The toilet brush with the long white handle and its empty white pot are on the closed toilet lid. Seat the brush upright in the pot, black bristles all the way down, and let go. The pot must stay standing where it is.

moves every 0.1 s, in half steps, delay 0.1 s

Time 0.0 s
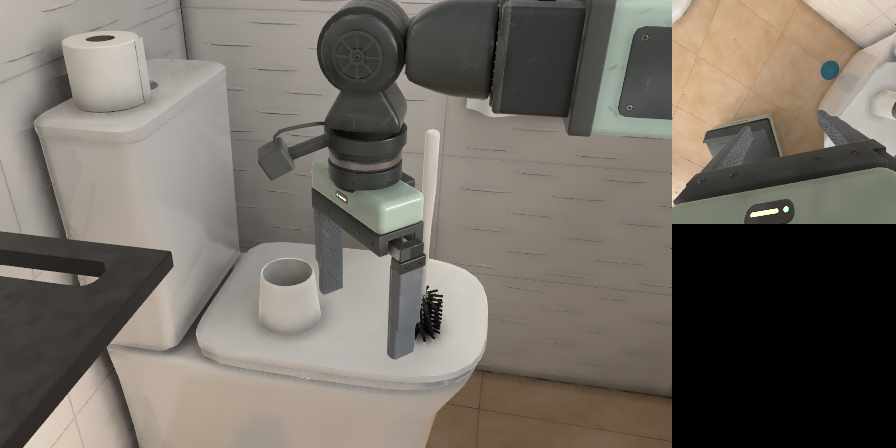C529 R505597376499600500447500585110e529530370

hold
R506500508500506500500
R514500520500514500500
R522500534500522500500
R530500545500528500500
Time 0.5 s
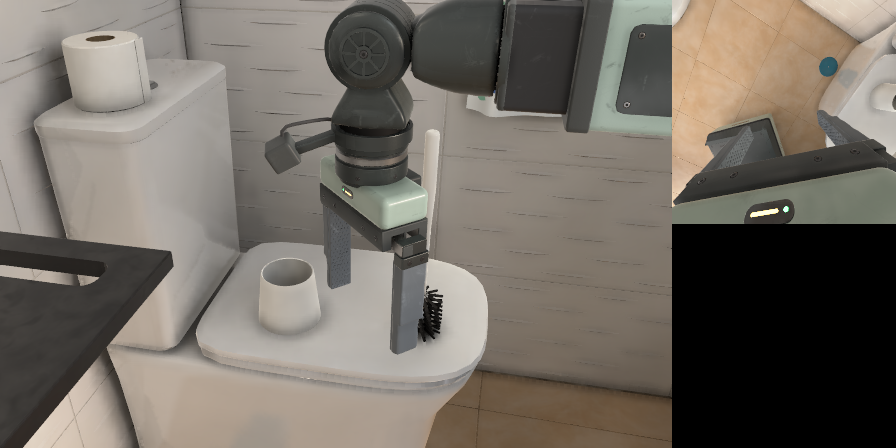C529 R507597380499600499455500589110e532530374

R536500552500534500500
R537500557500536500500
R539500559500536498500
R539500557502538499500
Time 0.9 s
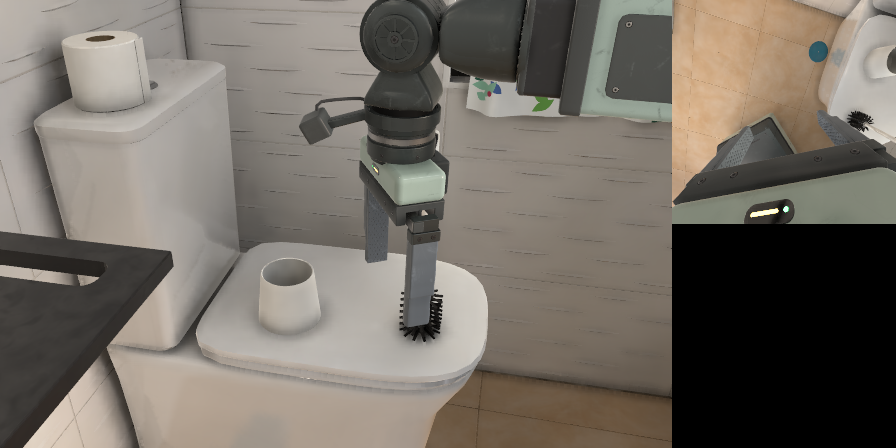C529 R516597392499600499480501598110e539530384

R537500557502538499500
R534500560500536498500
R532500562500536500500
R532500562502538500500
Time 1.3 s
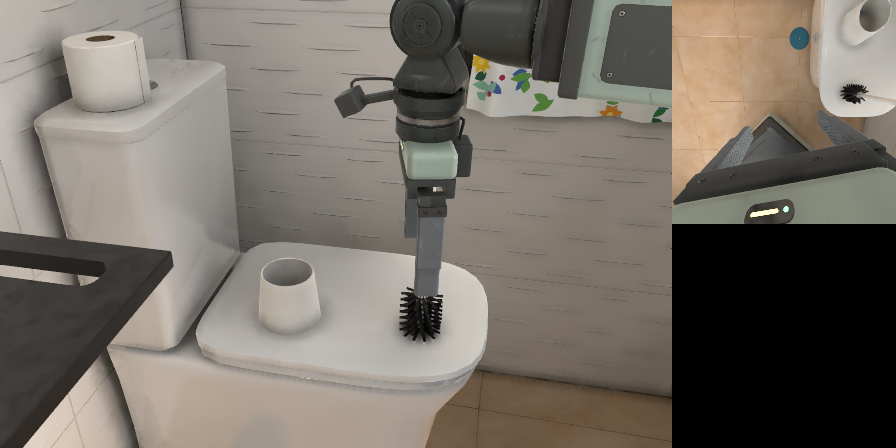C529 R523597405499600499508501600110e546530394

R534500562502538499500
R534500560500536498500
R537500559500536498500
R539500559502538500500
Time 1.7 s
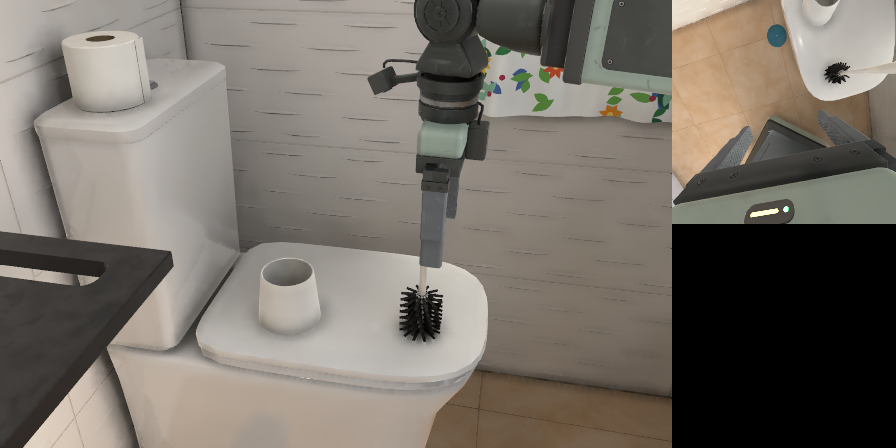C529 R531597418500600499535501594110e552530404

R539500557502538500500
R537500559502536500500
R532500562500536498500
R530500563500538498500
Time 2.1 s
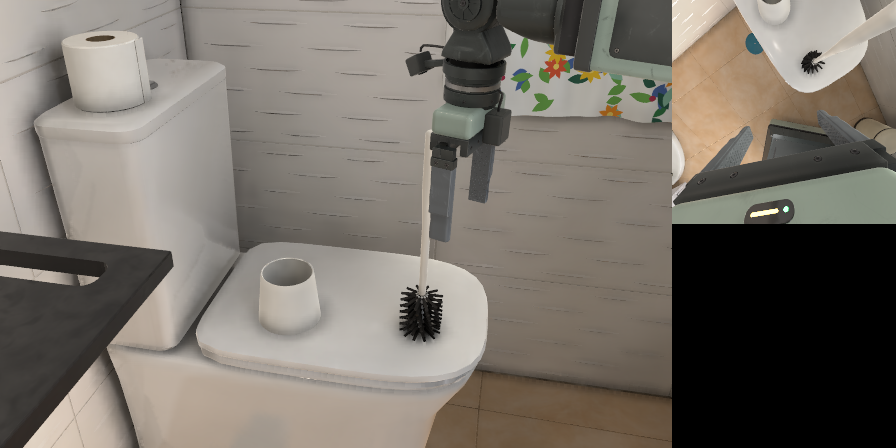C529 R539597431499600499560501580110e558530415

R528500563502538499500
R525500564502538500500
R519500563500534500500
R514500561500532498500
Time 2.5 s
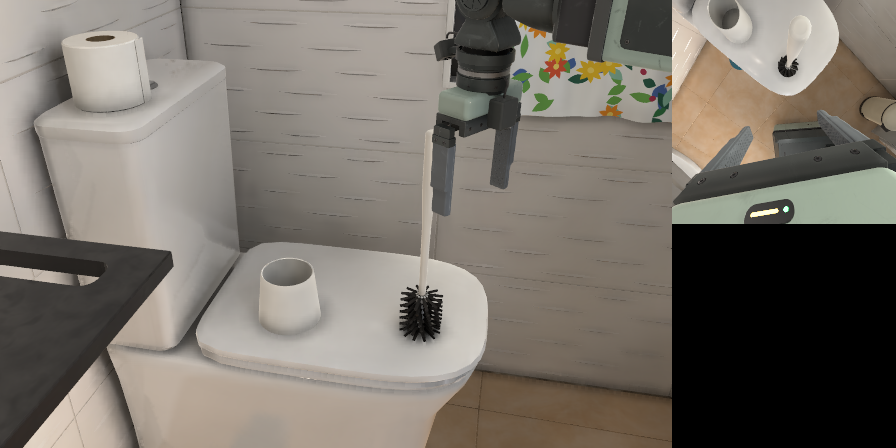C529 R544597444499600499580501560110e562530427

R505500553502528499500
R499500539502522500500
R498500524500514500500
R499500512
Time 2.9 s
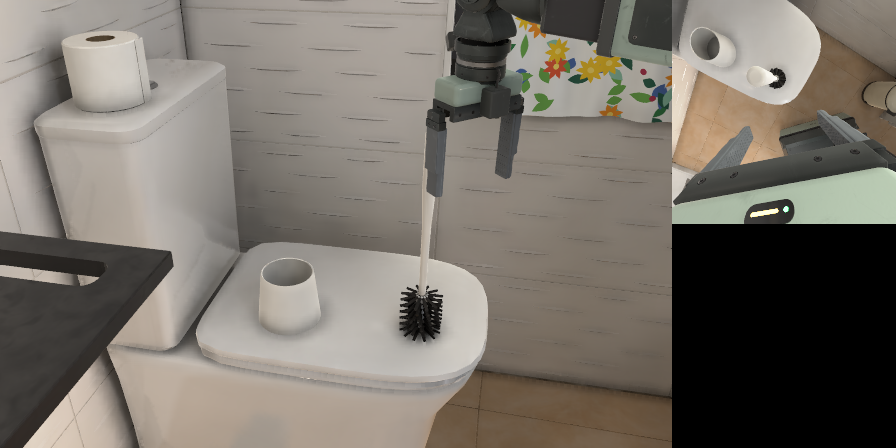C529 R545597454500600499589500545110e562530435

hold
R500500500502500500500
hold
R499500498500500500491
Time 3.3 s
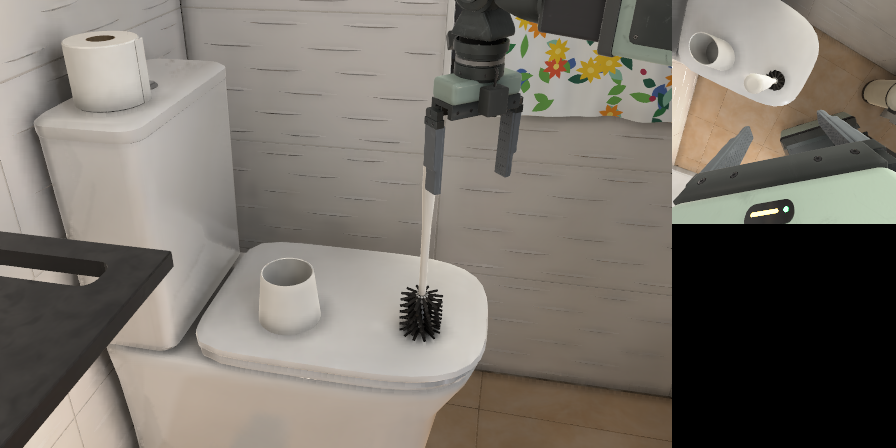C529 R545597454500600500589500545110e562530435

R485500511
R465500533500500500460
R453500548500500500460
R454500552500500500460
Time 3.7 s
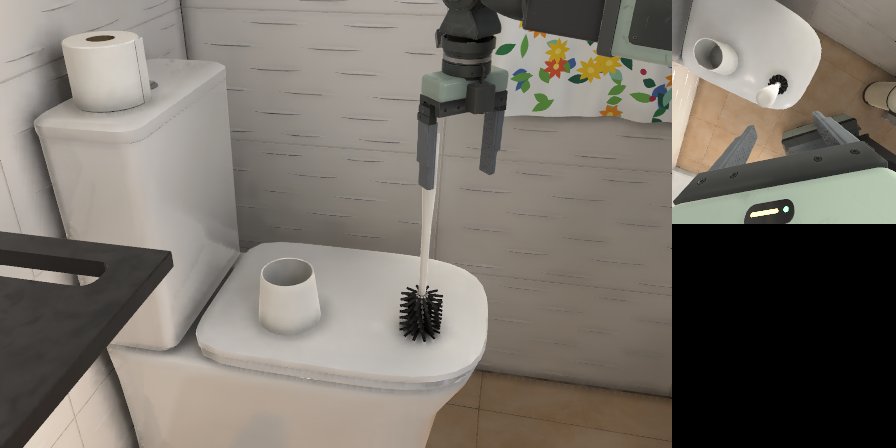C529 R539597460500600500589500545070e555530441

R463500549500500500480
R474500539
R485500525
hold
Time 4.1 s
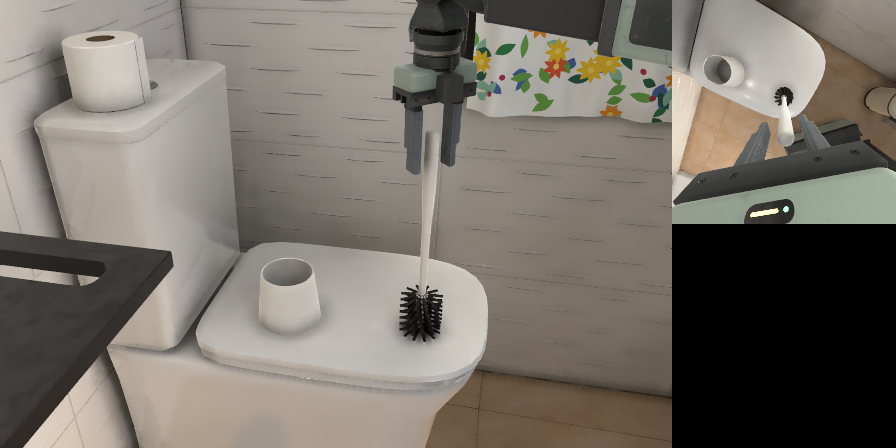C529 R533597468500600499589500545050e549530450

hold
R500500500502500500460
R498500500502500500460
R498500500500500500480
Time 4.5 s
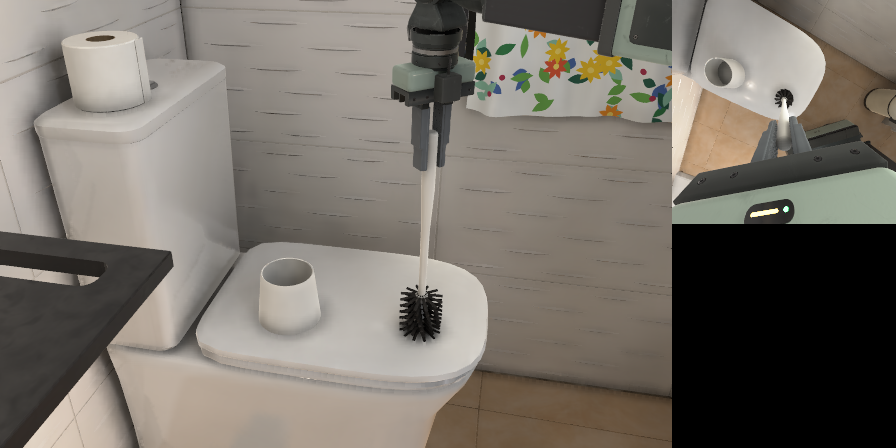C529 R533597469500600500589500545020e549530449

R500500500
hold
hold
hold
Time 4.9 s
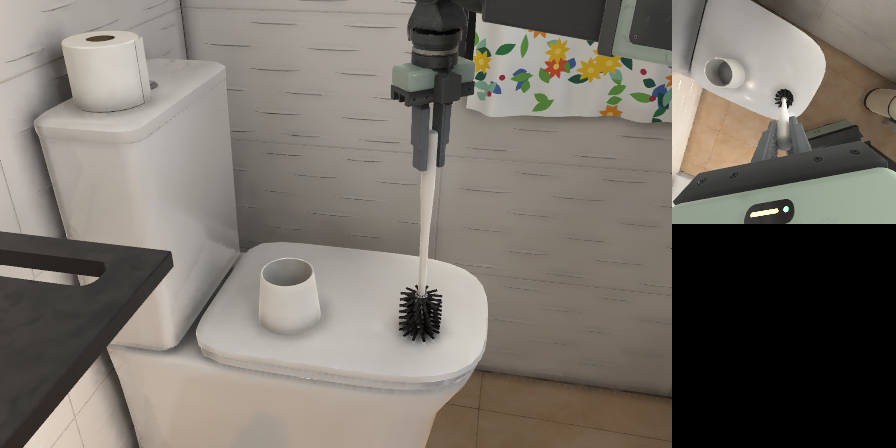C529 R533597469500600500589500545020e549530450

R500496500
R500484500e500484500
R500468500e500470500
R500456500e500460500
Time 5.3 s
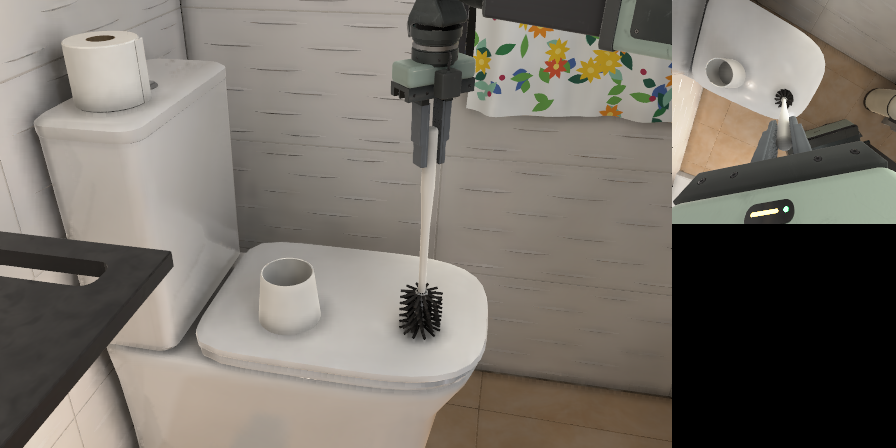C529 R533594469500600500589500545020e549527450

R500444500e500456500
R500442500e500456500
R500444500e500456500
R500440500e500456500
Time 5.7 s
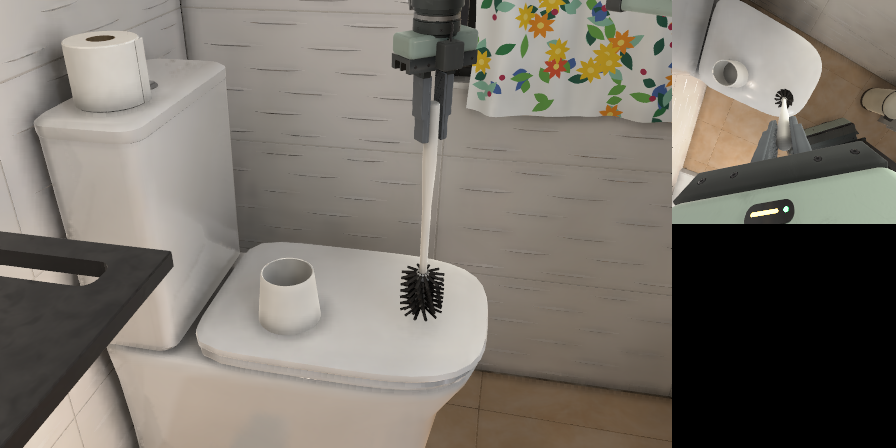C529 R533584469500600500589500545020e549517450

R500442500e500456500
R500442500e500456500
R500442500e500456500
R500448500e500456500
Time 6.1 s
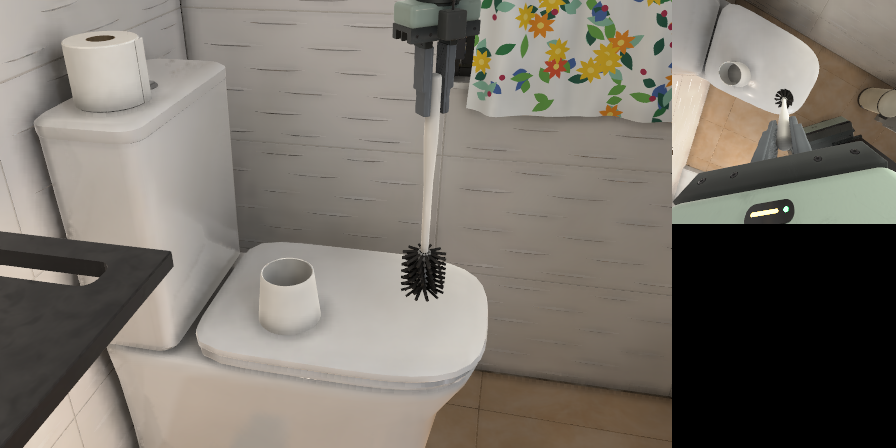C529 R533574469500600500589500545020e549507450

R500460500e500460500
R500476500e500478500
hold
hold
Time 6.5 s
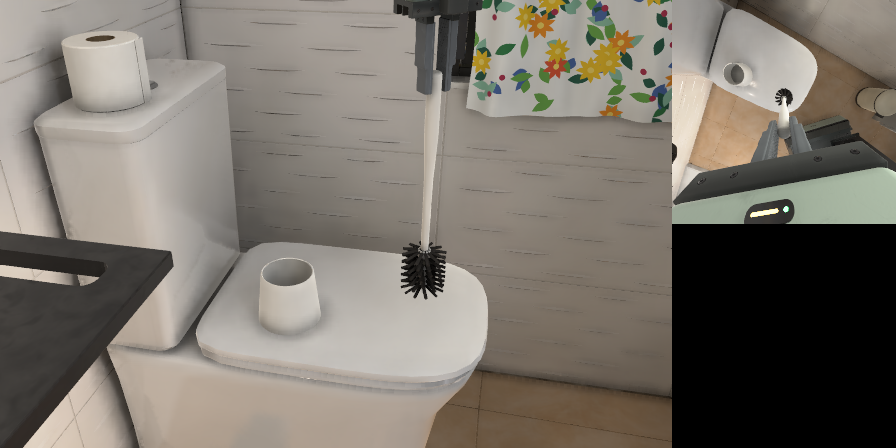C529 R533568469500600500589500545000e549501450

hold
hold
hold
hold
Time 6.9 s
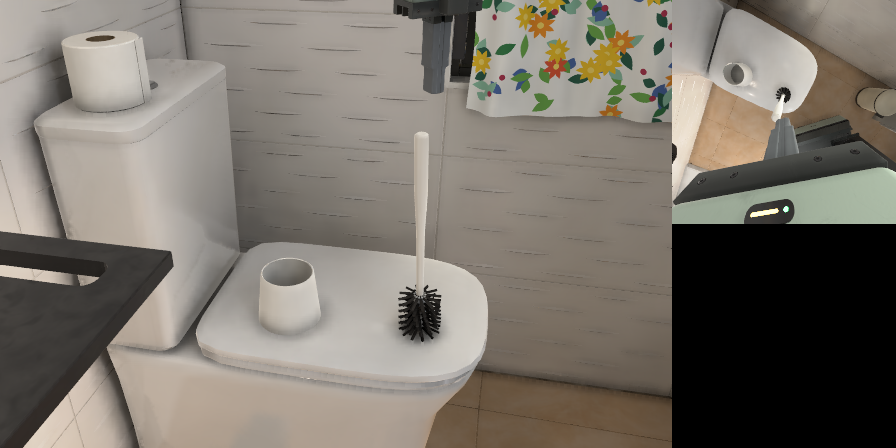C529 R533569469500600500589500545000e549502450

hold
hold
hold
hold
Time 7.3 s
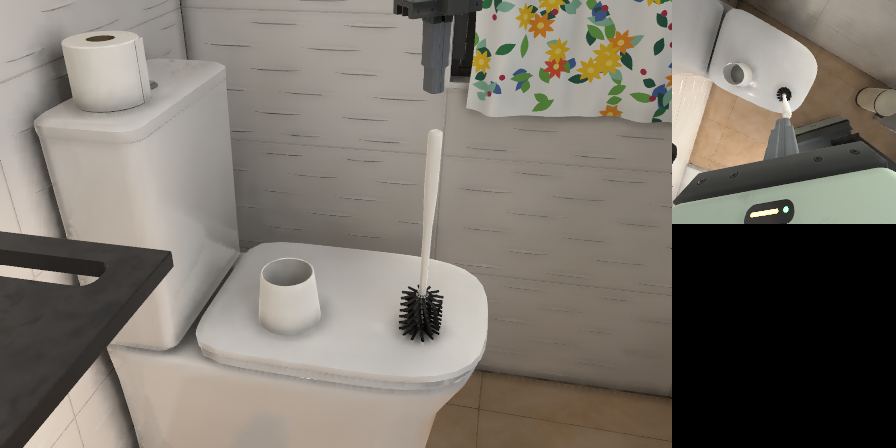C529 R533569469500600500589500545000e549502450

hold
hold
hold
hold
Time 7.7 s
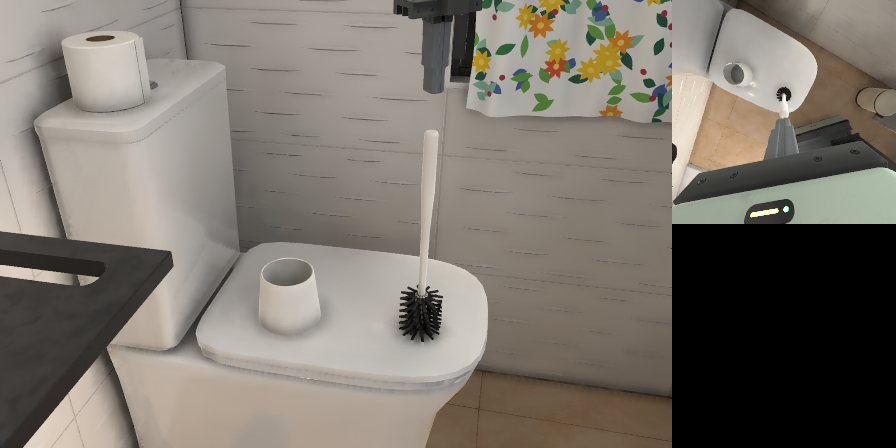C529 R533569469500600500589500545000e549502450

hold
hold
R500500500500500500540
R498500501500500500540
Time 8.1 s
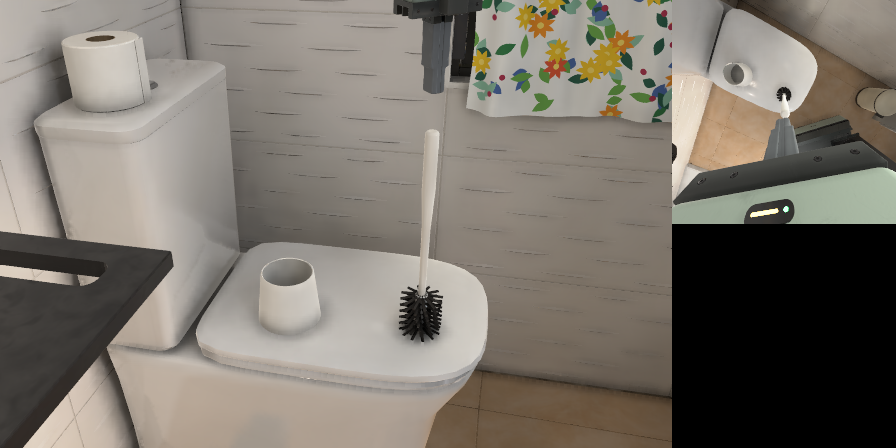C529 R533569469500600500589500545000e549502450

R498500501500500500540
R500500500500500500540
R500500500500500500540
R500500500500500500540
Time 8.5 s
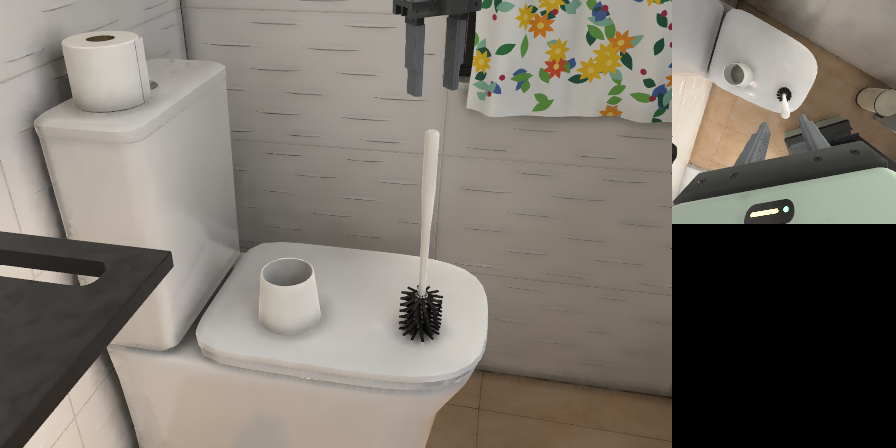C529 R533569469500600500589500545079e549502450

R500500500500500500531
hold
hold
hold
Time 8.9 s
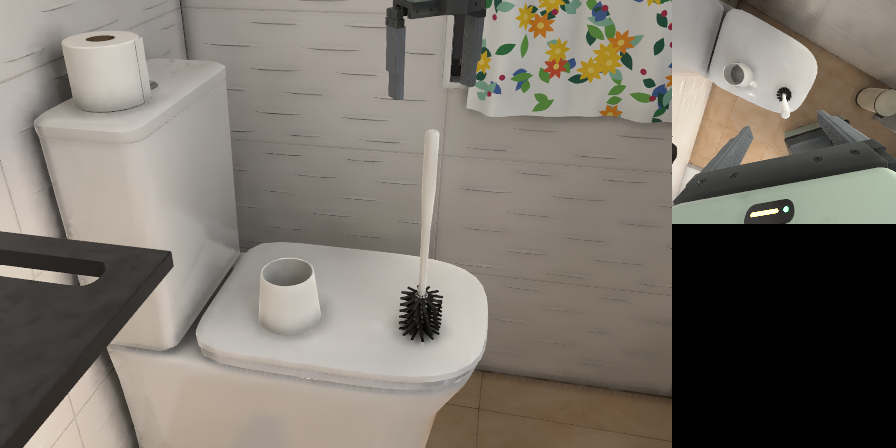C529 R533569469500600500589500545110e549502450

R500502500
R500512500e500512498
R500528500e500528498
R500542500e500540498
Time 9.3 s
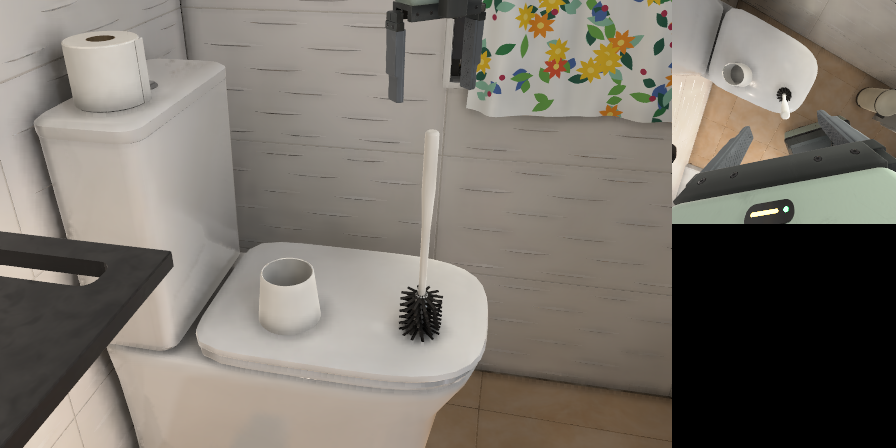C529 R533571469500600500589500545110e549504450

R500554500e500544498
R500558500e500546498
R500558500e500544500
R500558500e500544500
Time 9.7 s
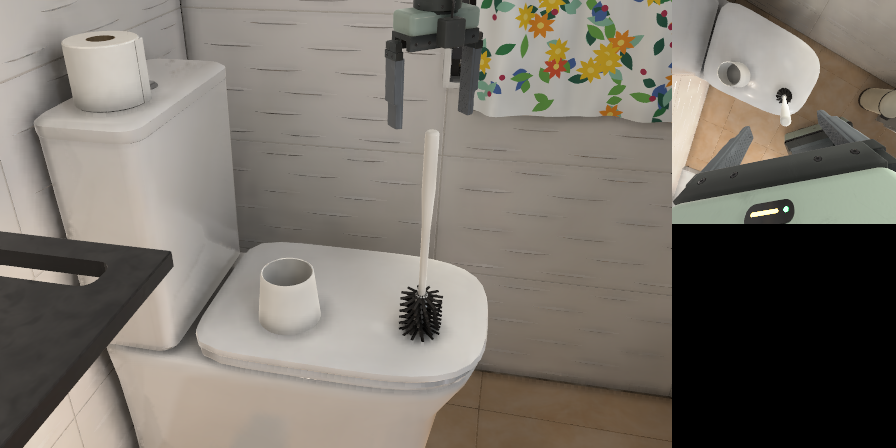C529 R533582469500600500589500545110e549515450

R500558500e500544500
R500556500e500544500
R500556500e500544500
R500558500e500544498
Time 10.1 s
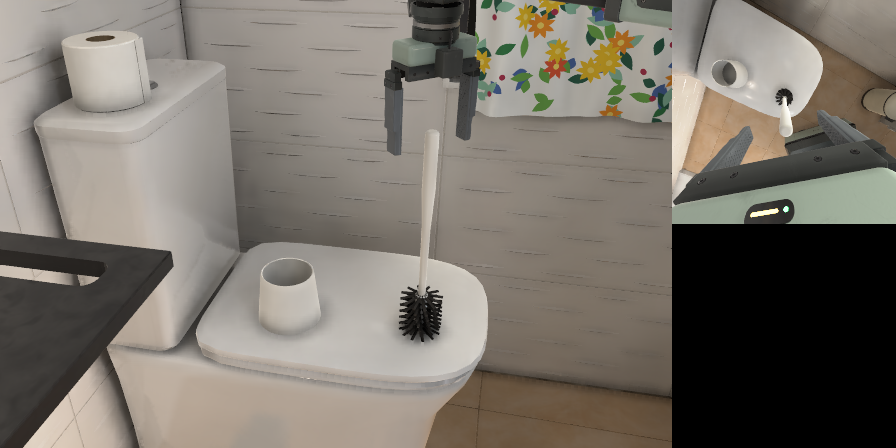C529 R533591469500600500589500545110e549524450

R500552500e500544498
R500540500e500540500
R500522500e500522500
hold
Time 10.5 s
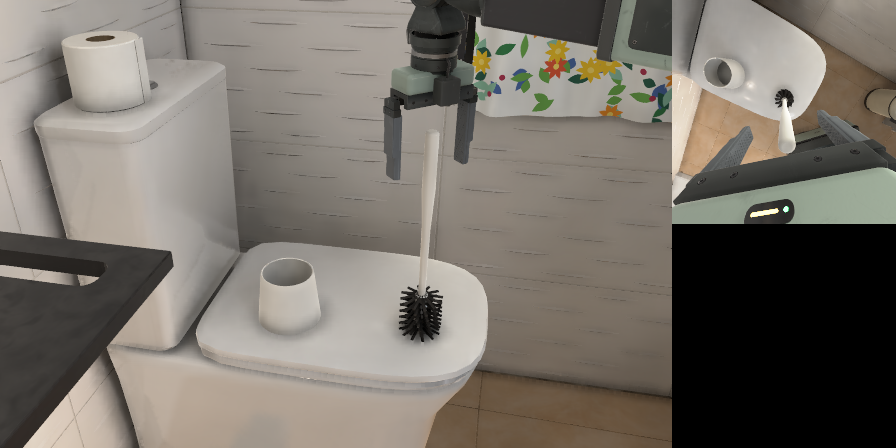C529 R533600469500600500589500545110e549533450

hold
hold
hold
R500500500500500500460
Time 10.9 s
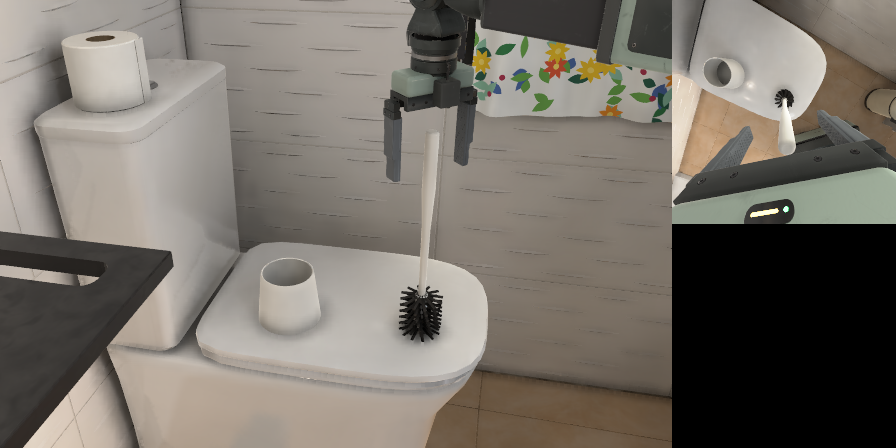C529 R533599469500600500589500545110e549532450

R500500500500500500460
R502500500500500500460
R502500500500500500460
R500500500500500500460
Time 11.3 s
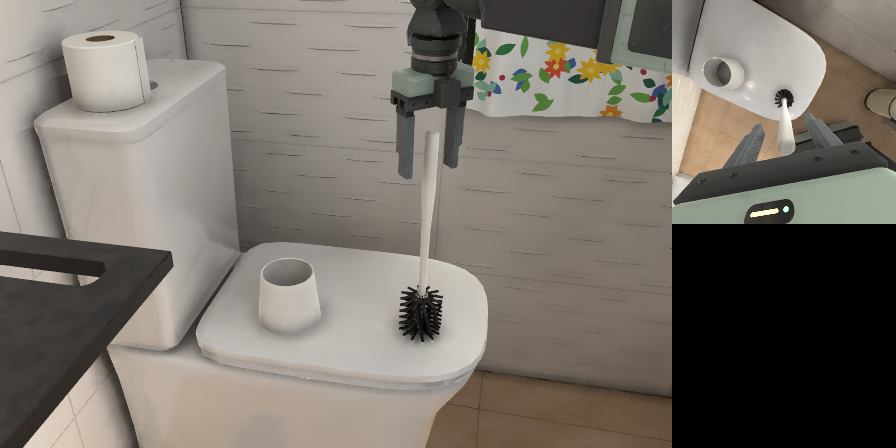C529 R533599469500600500589500545070e549532450

R498500500500500500460
R500500500500500500460
R500500500500500500466
hold
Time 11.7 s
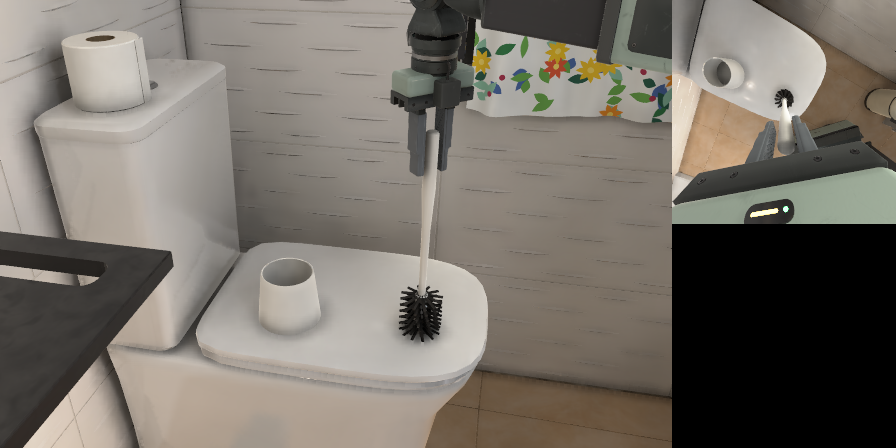C529 R533599469500600500589500545030e549532450

hold
hold
hold
hold
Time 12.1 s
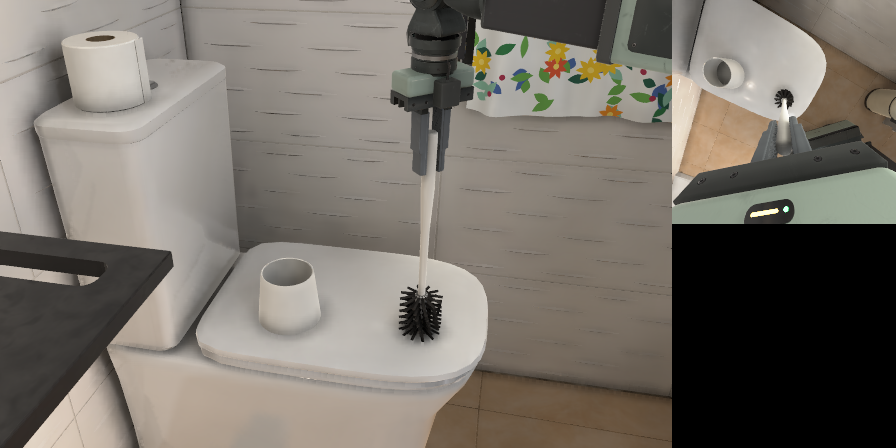C529 R533599469500600500589500545020e549532450

R500496500
R500486500e500486498
R500472500e500472498
R500456500e500462498
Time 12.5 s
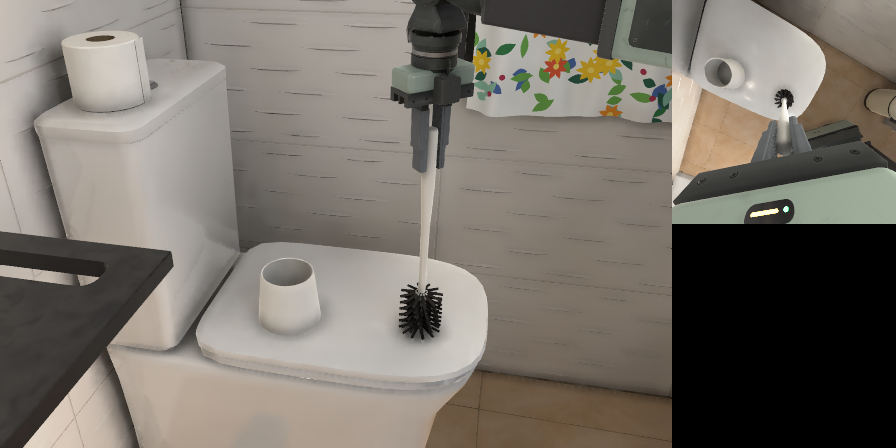C529 R533596469500600500589500545020e549529450

R500444500e500456498
R500442500e500456498
R500442500e500456498
R500442500e500456498
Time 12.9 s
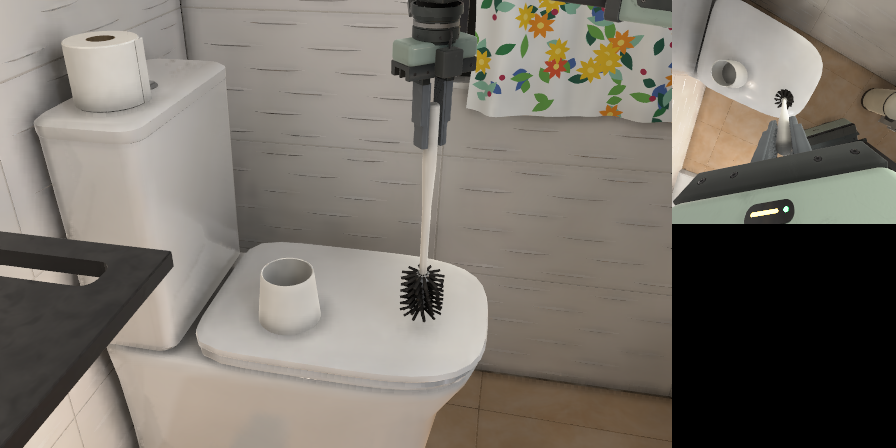C529 R533586469500600500589500545020e549519450

R500442500e500456498
R500444500e500456498
R500442500e500456498
R500446500e500456498
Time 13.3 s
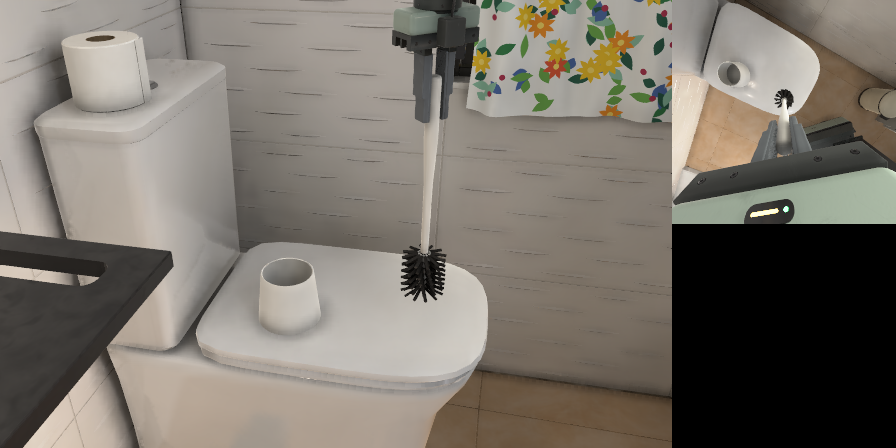C529 R533576469500600500589500545020e549509450

R500456500e502458499
R500472500e502474499
R500492500
hold
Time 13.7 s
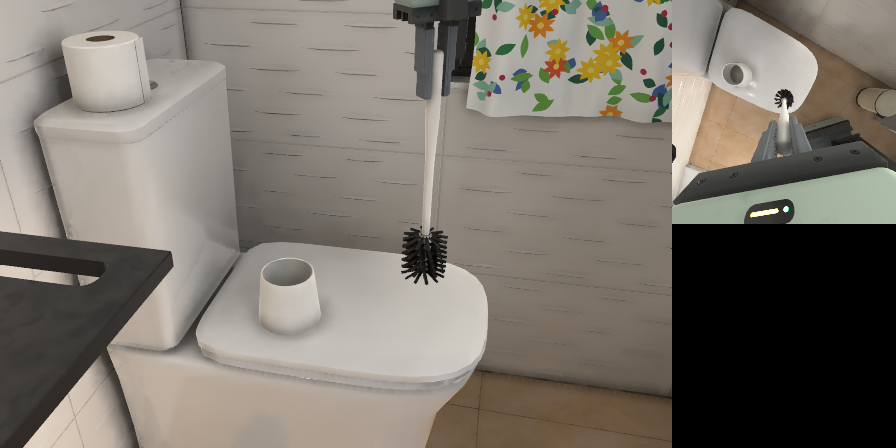C529 R533570469500600500589500545020e549503450

hold
hold
R481500503
R459500506
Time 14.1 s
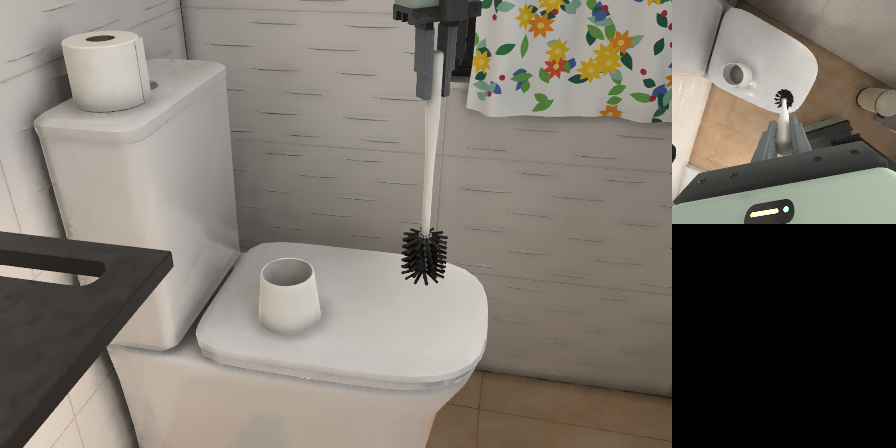C529 R531570469500600500589500545020e548503450

R435500511
R422500514
R407500516
R401500517
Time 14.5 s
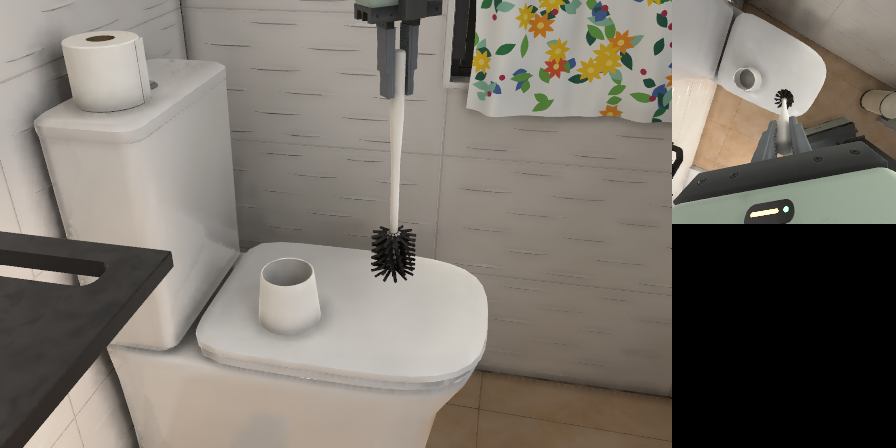C529 R515570472501600500589500545020e532503454

R397500518
R399500518
R399500516
R403500515
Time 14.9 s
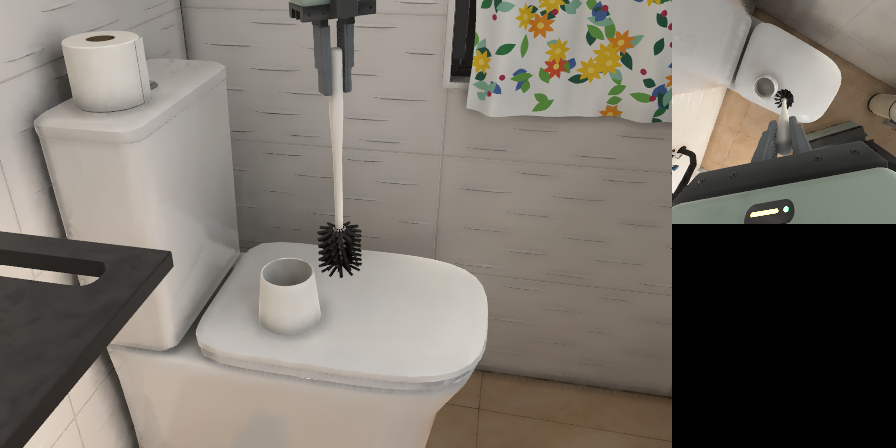C529 R493570476501600500589500545020e511503460

R414500514
R431500512
R451500508
R468500504
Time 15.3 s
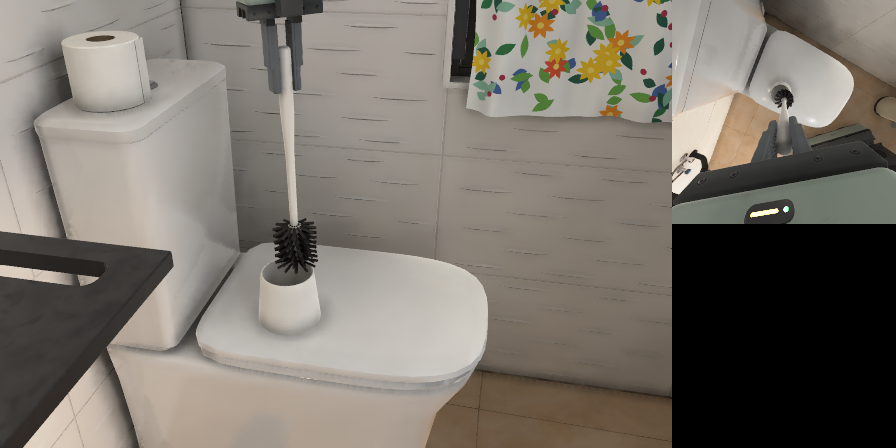C529 R477571479500600500589500545020e496503463

R485500502
hold
hold
R500500500
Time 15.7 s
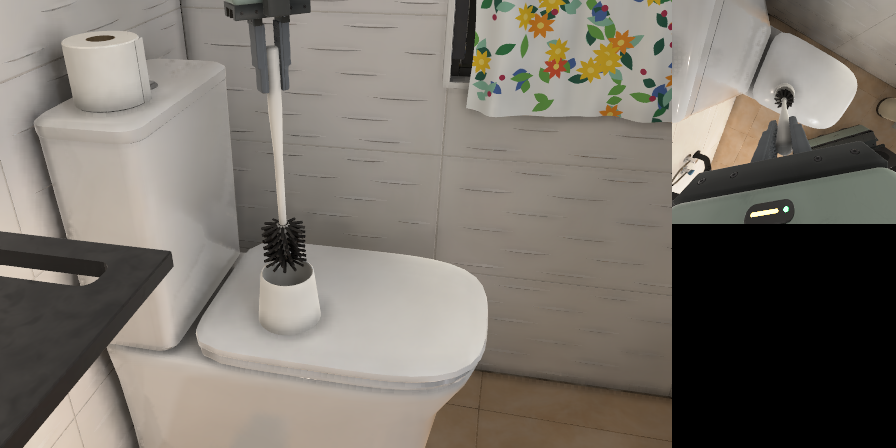C529 R475570479500600500589500545020e495503463

R500502500
R500508500e500510498
R500522500e500522498
R500536500e500536498
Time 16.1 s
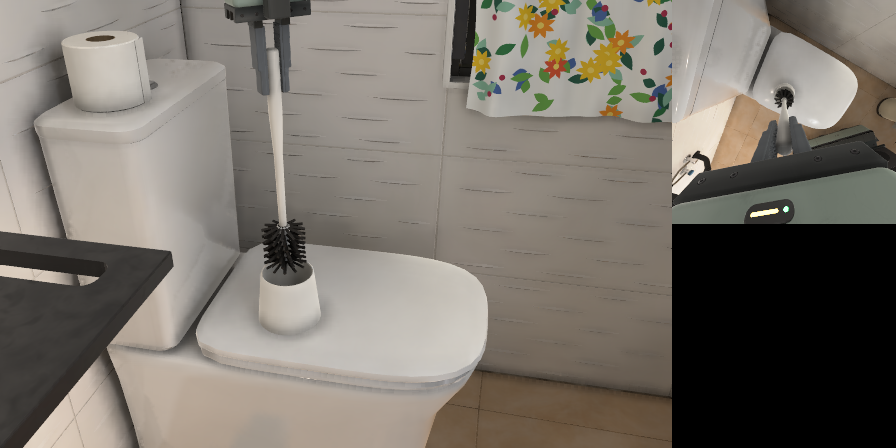C529 R475573479500600500589500545020e495506463

R500550500e500544498
R500558500e500544498
R500558500e500544498
R500558500e500544500
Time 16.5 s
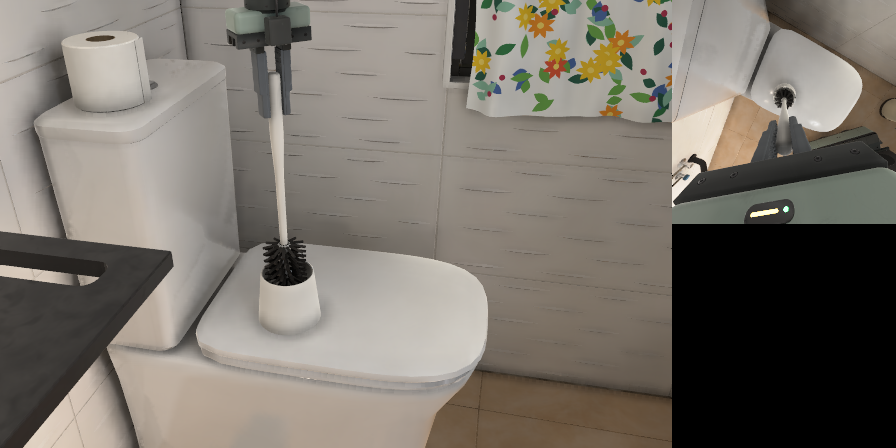C529 R475583479500600500589500545020e495516463

R500556500e500544500
R500556500e500544500
R500556500e500544500
R500552500e500544498
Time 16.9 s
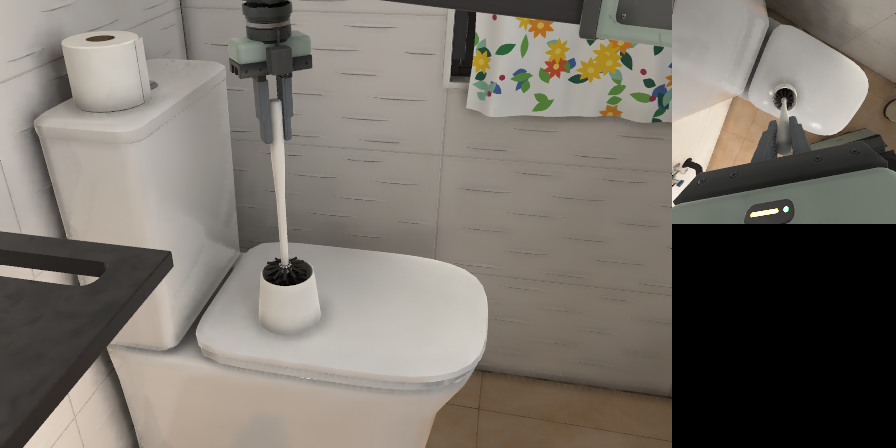C529 R475592479500600500589500545020e495525463

R500544500e500544498
R500528500e500528498
hold
hold
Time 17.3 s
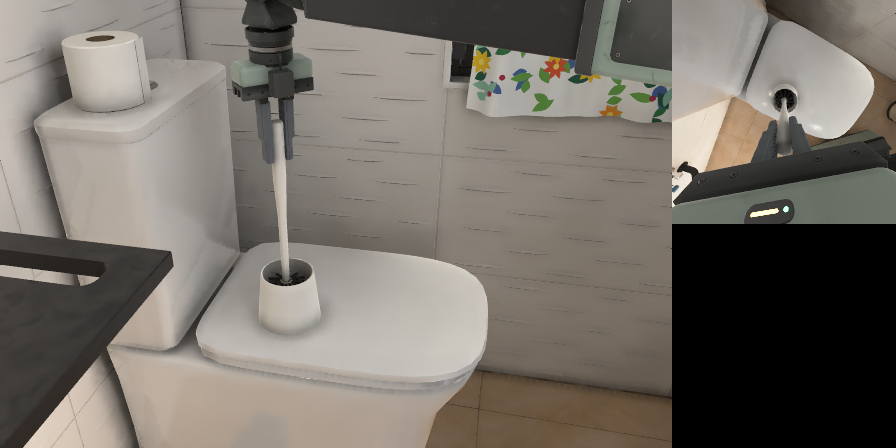C529 R475598479500600500589500545020e495531463

R498502501500500500540
hold
hold
hold
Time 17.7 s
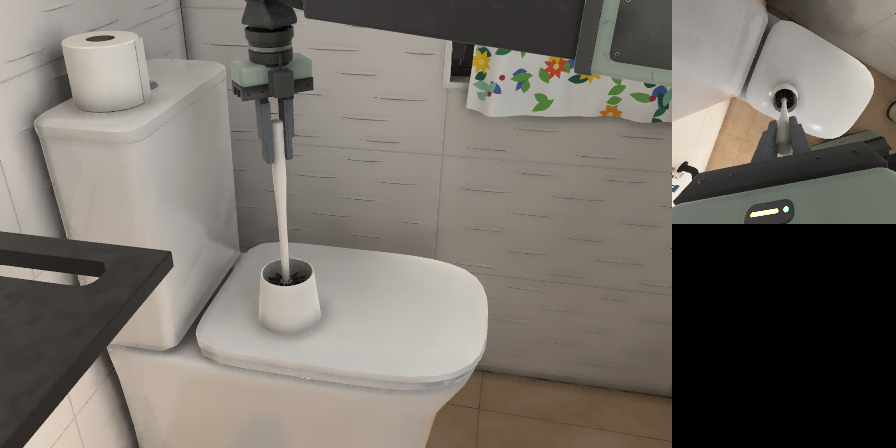C529 R475598479500600500589500545029e495531463

R500502500
hold
R501500496500500500540
R509500480500500500540
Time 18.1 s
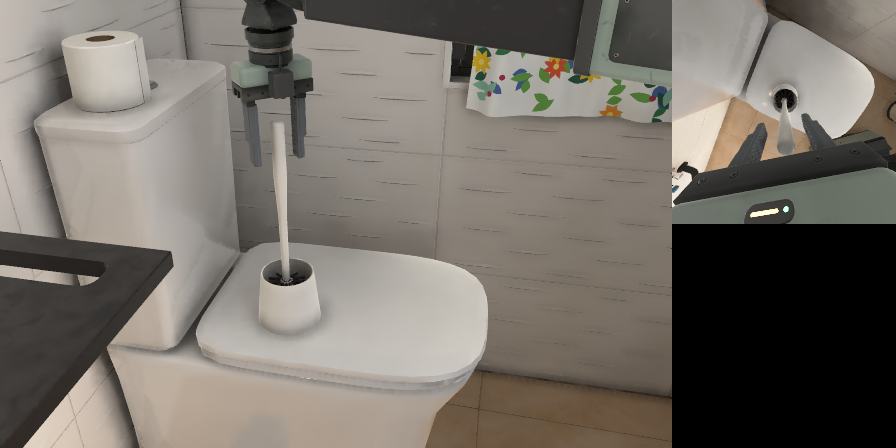C529 R475599479500600500589500545090e495531463

R520500460500500500520
R535500434
R544500416
R548500405
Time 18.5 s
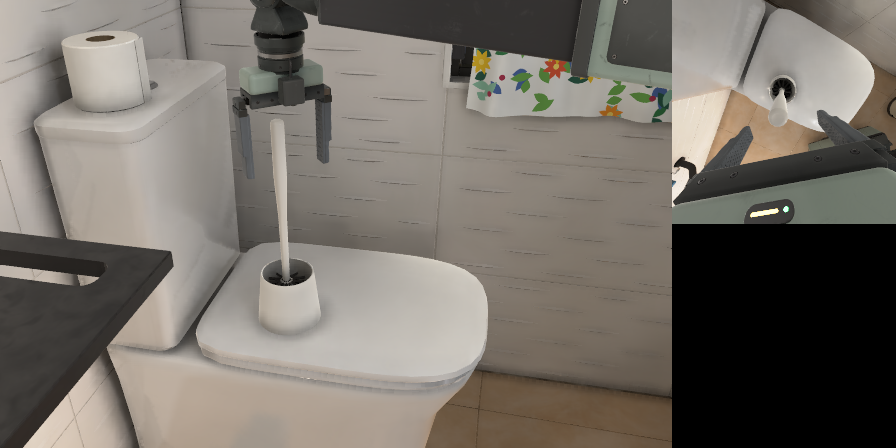C529 R482598465500600500589500545110e502531450

R547500409
R540500421
R529500443
R516500469
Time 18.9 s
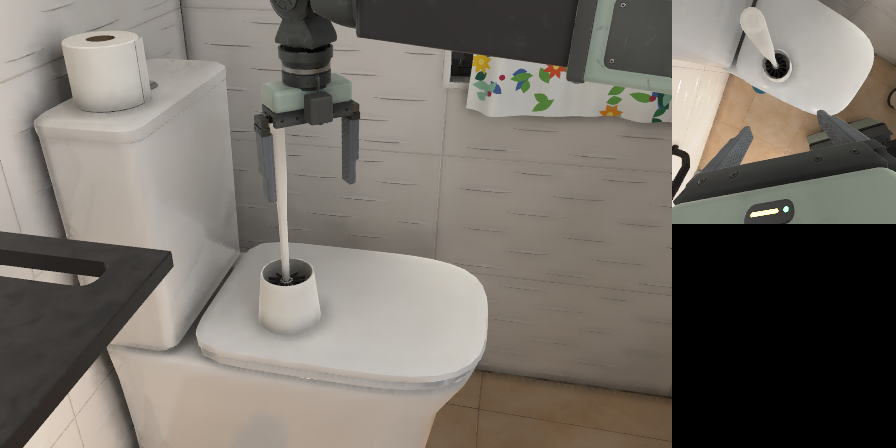C529 R490598449499600500589500545110e511531434

hold
hold
hold
hold
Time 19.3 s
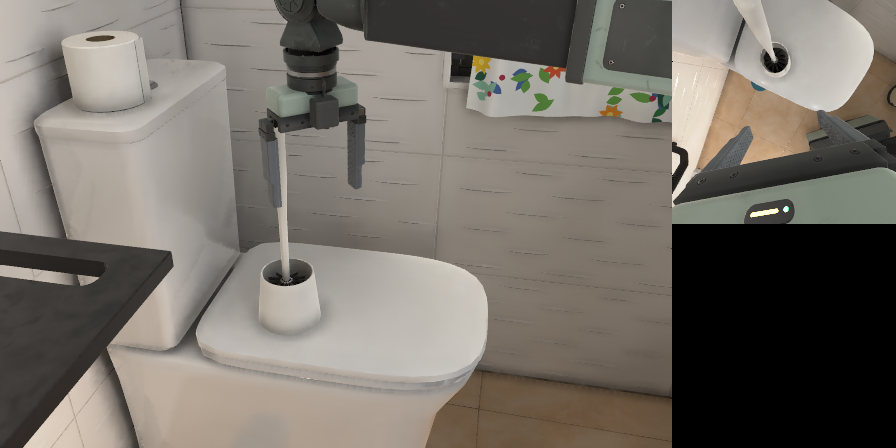C529 R491598448500600500589500545110e512531433

hold
R500500500
hold
hold
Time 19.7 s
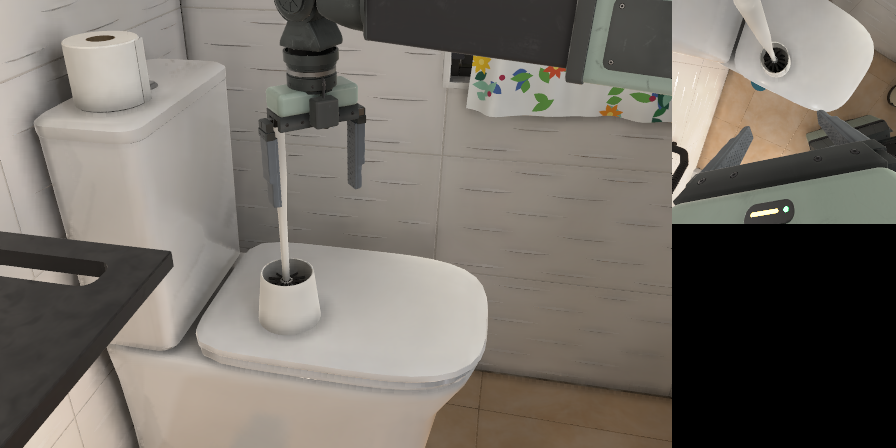C529 R491598448500600500589500545110e512531434

hold
hold
hold
hold
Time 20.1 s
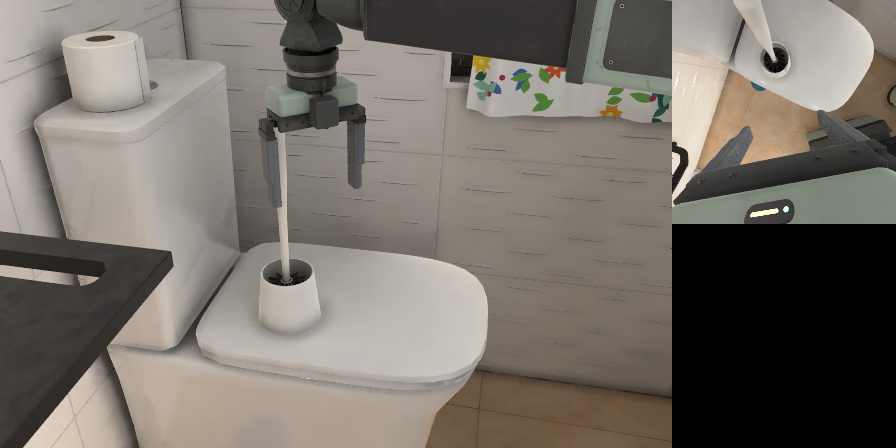C529 R491598448500600500589500545110e512531434

hold
hold
hold
hold
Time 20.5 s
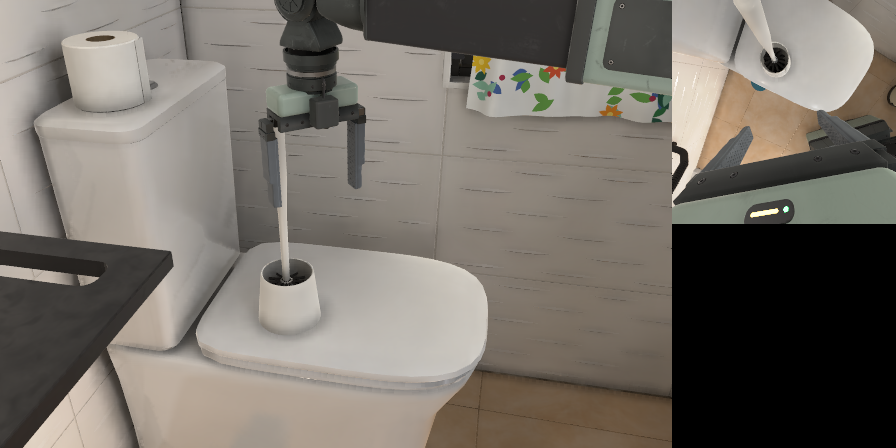C529 R491598448500600500589500545110e512531434

done
